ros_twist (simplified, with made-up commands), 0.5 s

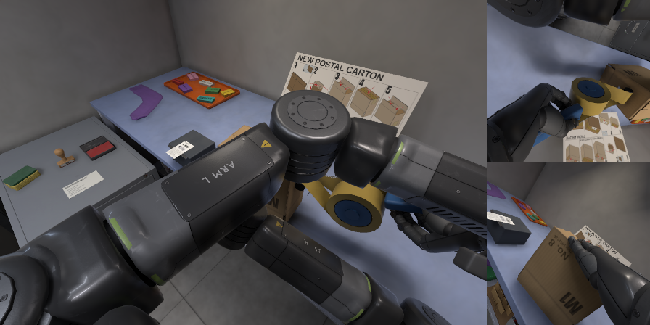R 410 265 938, 43 19 -88, 81 35 47, 30, tips 56 104 74, 28 144 96, 5 154 102, -17 145 97, -41 125 83. L 481 -32 992, 68 72 -16, 11 11 99, 16, tips 18 -31 125, 22 -63 125, 4 -59 124, -12 -52 120, -27 -56 108. Base. Head 35 40. Camera 94 46 1358, 59 44 -68, 57 -82 -4

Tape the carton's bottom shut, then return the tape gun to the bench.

right_twist: {linear: {x: 0.000, y: 0.001, z: 0.000}, angular: {x: 0.00, y: 0.00, z: 0.00}}
right_gripper: {position: 0.015}
right_thumb: {thumb_x: -0.006, thumb_y: 0.002, thumb_z: -0.001}
right_index: {index_x: -0.004, index_y: -0.001, index_z: 0.000}
right_middle: {middle_x: 0.000, middle_y: 0.000, middle_z: 0.000}
right_ring: {ring_x: 0.000, ring_y: 0.000, ring_z: 0.000}
right_little: {little_x: 0.000, little_y: 0.000, little_z: 0.000}
left_twist: {linear: {x: 0.000, y: 0.003, z: 0.057}, angular: {x: 0.00, y: 0.00, z: 0.00}}
left_gripper: {position: 0.000}
left_thumb: {thumb_x: -0.002, thumb_y: -0.002, thumb_z: 0.000}
left_index: {index_x: 0.000, index_y: -0.002, index_z: 0.001}
left_middle: {middle_x: 0.000, middle_y: 0.000, middle_z: 0.000}
left_ring: {ring_x: 0.001, ring_y: 0.000, ring_z: 0.000}
left_little: {little_x: 0.000, little_y: 0.000, little_z: 0.000}
cmd_vel: {linear: {x: 0.000, y: 0.000}, angular: {z: 0.002}}
head: {pan: 0.00, tilt: 0.00}
